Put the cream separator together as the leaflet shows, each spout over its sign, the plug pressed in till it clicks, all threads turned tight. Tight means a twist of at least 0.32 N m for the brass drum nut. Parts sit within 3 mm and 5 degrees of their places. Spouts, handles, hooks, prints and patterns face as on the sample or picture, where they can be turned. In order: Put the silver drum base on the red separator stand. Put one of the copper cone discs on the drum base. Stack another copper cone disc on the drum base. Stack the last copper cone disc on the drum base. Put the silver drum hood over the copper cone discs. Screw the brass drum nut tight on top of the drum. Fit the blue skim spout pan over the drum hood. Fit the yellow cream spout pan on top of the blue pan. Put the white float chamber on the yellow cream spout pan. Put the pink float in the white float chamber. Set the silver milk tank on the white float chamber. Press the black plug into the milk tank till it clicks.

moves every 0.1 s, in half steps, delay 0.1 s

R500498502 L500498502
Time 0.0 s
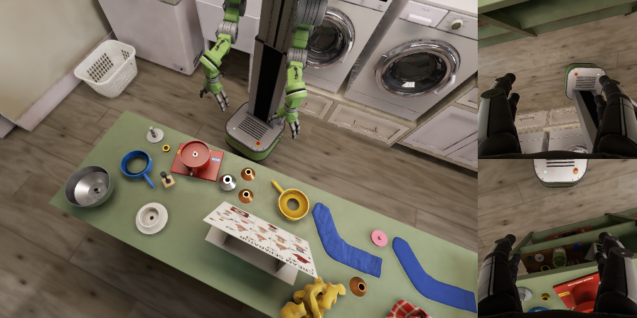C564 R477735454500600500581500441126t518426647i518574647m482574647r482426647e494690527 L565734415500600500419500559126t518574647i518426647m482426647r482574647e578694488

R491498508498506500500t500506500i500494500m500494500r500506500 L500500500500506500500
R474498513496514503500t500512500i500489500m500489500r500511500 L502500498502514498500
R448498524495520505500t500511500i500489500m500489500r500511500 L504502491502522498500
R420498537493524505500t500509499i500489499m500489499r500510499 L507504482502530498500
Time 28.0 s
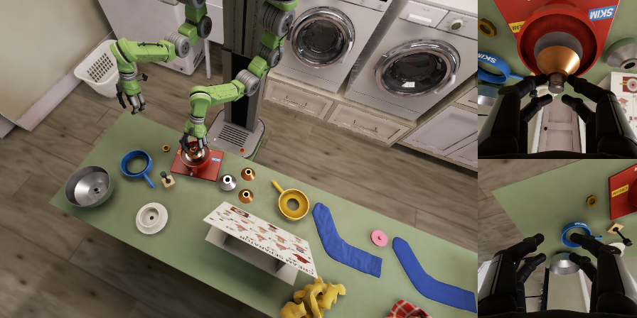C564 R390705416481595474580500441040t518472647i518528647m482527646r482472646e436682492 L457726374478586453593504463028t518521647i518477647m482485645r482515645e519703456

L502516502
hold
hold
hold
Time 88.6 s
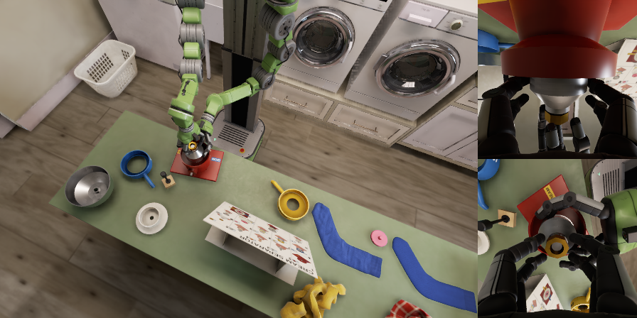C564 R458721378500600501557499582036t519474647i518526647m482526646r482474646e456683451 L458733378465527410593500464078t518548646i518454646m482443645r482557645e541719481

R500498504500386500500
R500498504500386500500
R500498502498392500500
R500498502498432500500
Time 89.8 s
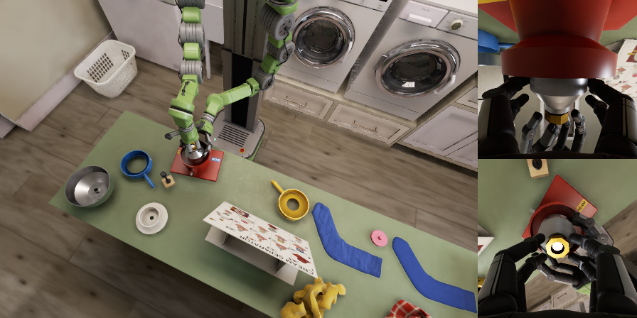C564 R458720378500600500458500591036t519474647i518526647m482526646r482474646e456684451 L458733378465527410593500464078t518548646i518454646m482443645r482557645e541720481

R500498504500486500500t500508500i500492500m500492500r500508500
R500498504500488500500t500512500i500488500m500488500r500512500
R500498502500492500500t500505500i500495500m500495500r500505500
Rt500504498i500494498m500494498r500506498
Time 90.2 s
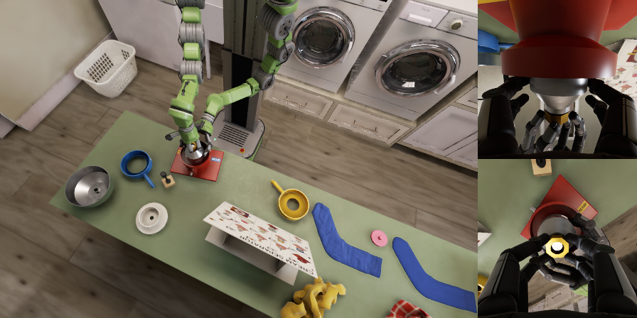C564 R458720378500600500452500588020t519483647i518519647m482518647r482482647e456684451 L458733378465527410593500464078t518548646i518454646m482443645r482557645e541720481

R500500504500508500500t500505497i500491496m500493497r500507497
R500498504498548500500
R500498504498590500500t500506499m500493498r500507498
R500498504500612500500i500492498m500492498r500508498
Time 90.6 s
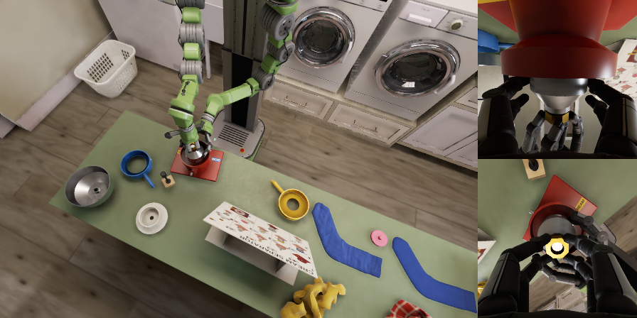C564 R458721378500600500472500596017t519483646i518517646m482516646r482484646e456684451 L458733378465527410593500464078t518548646i518454646m482443645r482557645e541720481

R500498502500616500500t499507498i500490497m500491497r500509497
R500498502500614500500t499508497i500489497m500490497r500510497
R500498504500614500500i500488496m500490496r500510496
R500498504500614500500
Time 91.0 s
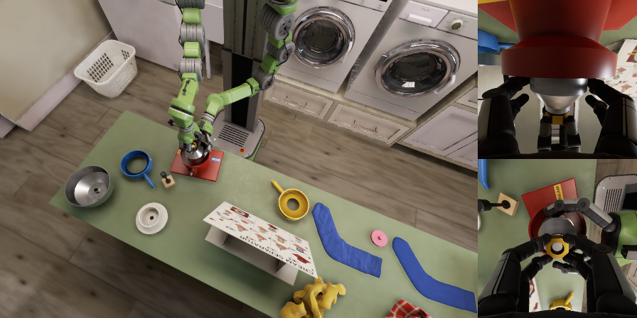C564 R458721378500600500552500585016t519484646i518516646m482516646r482485646e456682451 L458733378465527410593500464078t518548646i518454646m482443645r482557645e541720481

R500498502500616500500
R500498502500616500500i500489496
R500498504498614500500
R500498504498614500500
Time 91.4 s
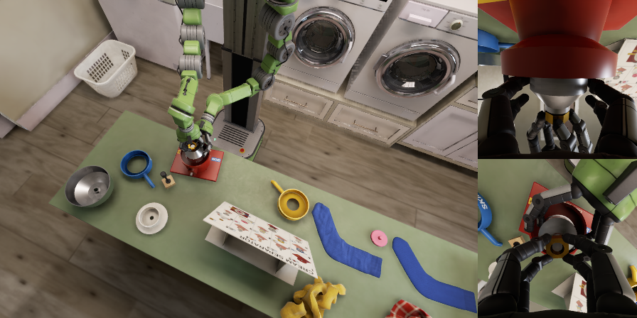C564 R458721378500600500598500518016t518484646i518516646m482516645r482485646e456678452 L458733378465527410593500464078t518548646i518454646m482443645r482557645e541720481

R500498502500616500500e500458508 Le498502498
R500498502500616500500
R500498502500614500500
R502498504498614500500
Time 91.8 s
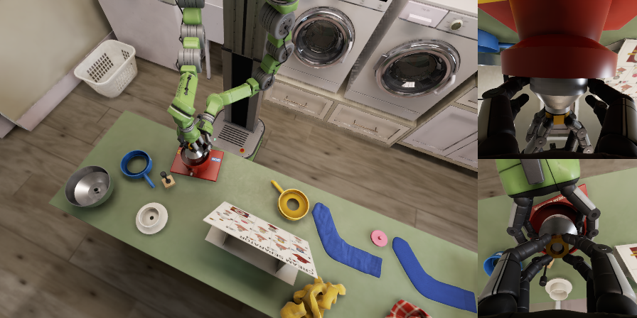C564 R458721378500600500579500439016t518484646i518516646m482515645r482485646e456672454 L458733378465527410593500464078t518548646i518454646m482443645r482557645e541720481

R500498502498614500500e500490500
R500498502500614500500
R500498502500616500500e500492496
R500498502500616500500
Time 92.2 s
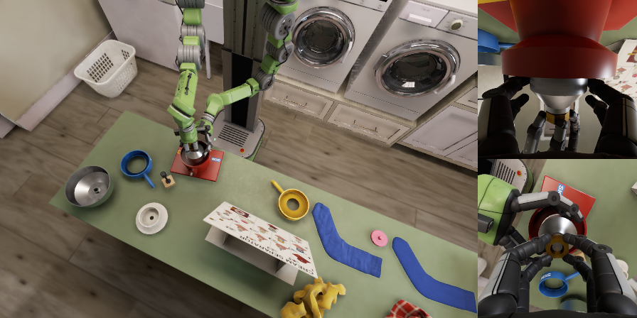C564 R458721378500600500508500400016t518484646i518516646m482516645r482485646e456668455 L458733378465527410593500464078t518548646i518454646m482443645r482557645e541721481

R500498504498614500500e500498502
R500498504498614500500e500502500 Le498492500
R502498504500616500500e500508496
R500498502500616500500
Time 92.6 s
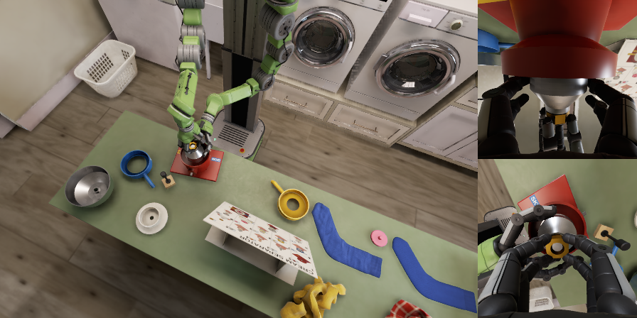C564 R458721378500600500432500427016t518484646i518516646m482516646r482485646e456668455 L458733378465527410593500464078t518548646i518454646m482443645r482557645e541721481

R500498502500614500500e500498500
R500498502500614500500e500498498 Le498496498
R500498502500608500500e500504498
R500498502500570500500
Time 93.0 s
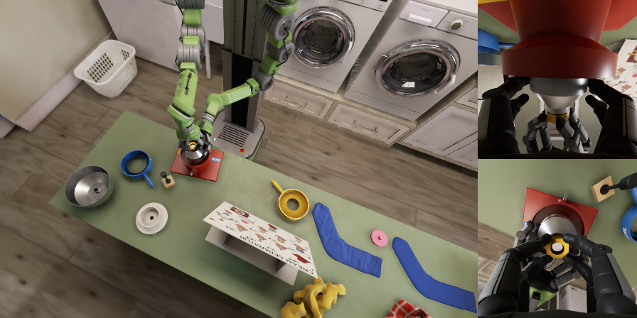C564 R458721378500600500400500501016t518484646i518516646m482516646r482485646e456668455 L458733378465527410593500464078t518548646i518454646m482443645r482557645e541721481

R500498504
R500498504500504500500t500507497i500491497m500492498r500508497
Rt500506498i500493498m500494498r500506498
R500498502500502500500t500504499i500495499m500496499r500504499
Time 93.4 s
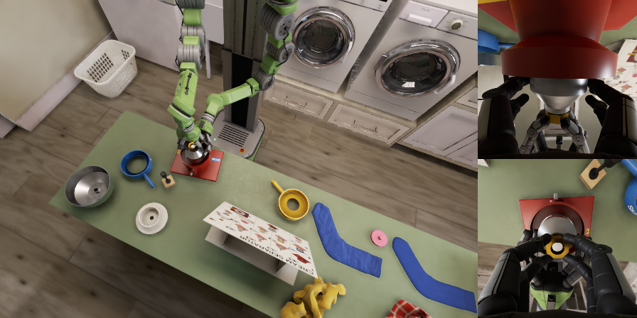C564 R458721378500600500402500522016t519484646i518516646m482516646r482485646e456668455 L458733378465527410593500464078t518548646i518454646m482443645r482557645e541721481

R500498502500506500500t500501499i500498499m500498499r500502499
R500498504500512500500t500499500i500500499m500500499r500499500
R500498504500512500500t500499500i500501500m500501500
R500498502500508500500t500498500i500502500m500502500r500498500
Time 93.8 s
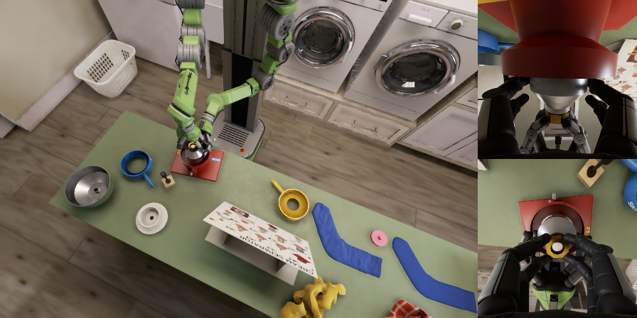C564 R458721378500600500404500528019t519483646i518517646m482517646r482484646e456668455 L458733378465527410593500464078t518548646i518454646m482443645r482557645e541721481

R500498502500504500500t500498500i500502500m500502500r500498500
Rt500494500i500506500m500506500r500494500
Rt500493500i500508500m500508500r500491500
R500498502500490500500m500506500r500493500
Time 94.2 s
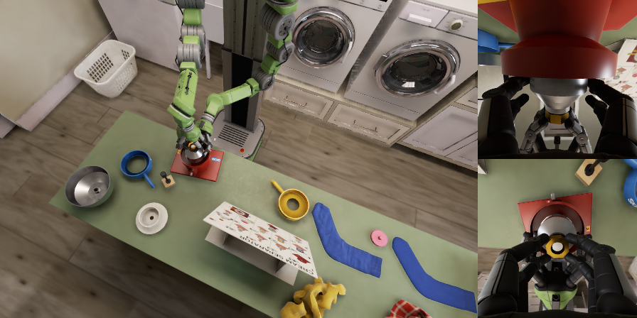C564 R458721378500600500405500530027t519479646i518521646m482521646r482480646e456667455 L458733378465527410593500464078t518548646i518454646m482443645r482557645e541721481

R500498502500450500500i500503500
R500498502500410500500e500522494 Le498498500
R500500504500390500500
R500500502500386500500
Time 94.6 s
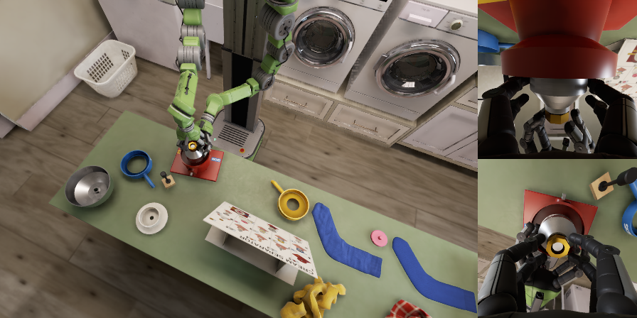C564 R458721378500600500401500487035t519475646i518526646m482526646r482474646e456669455 L458733378465527410593500464078t518548646i518454646m482443645r482557645e541720481

R500500502500384500500
R498498502500384500500
R500498502500386500500e500522494 Le498498500
R500498502500386500500
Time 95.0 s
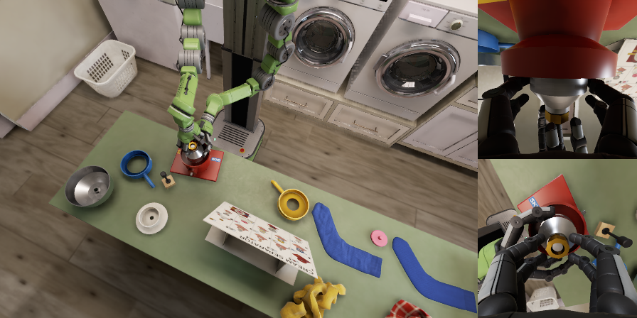C564 R458721378500600500444500417035t519474646i518526646m482526646r482474646e456673454 L458733378465527410593500464078t518548646i518454646m482443645r482557645e541720481

R500500504500384500500
R500498502500386500500
R498500502500386502500
R500498502500384500500
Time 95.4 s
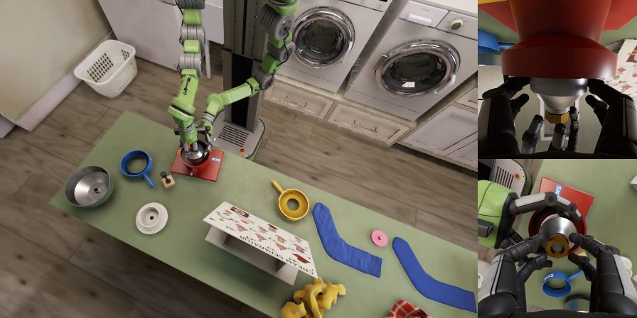C564 R458721378500600500523500403035t519474646i518526646m482526646r482474646e456677453 L458733378465527410593500464078t518548646i518454646m482443645r482557645e541720481

R500500504500384500500
R500498504500386500500
R500498502500386502500
R500498502500386502500
